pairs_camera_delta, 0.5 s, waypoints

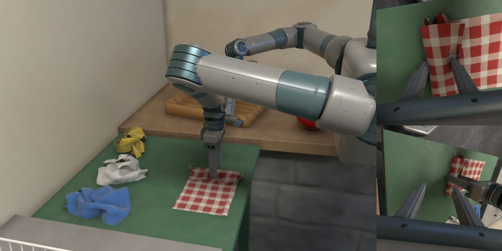R 154 -42 1441, -13 98 -18, -25 -20 -95, 60. L 94 160 1337, 4 92 39, -28 38 -88, 50. Base. Camera 694, -4 -92 -39

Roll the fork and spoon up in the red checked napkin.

R: position x=+0 y=+0 z=+0 | L: position x=-1 y=+1 z=-2 rotation rx=+0.1 ry=+0.0 rz=+0.1 grip=-5 | base forward=+0 left=+0 turn_left=+0.0
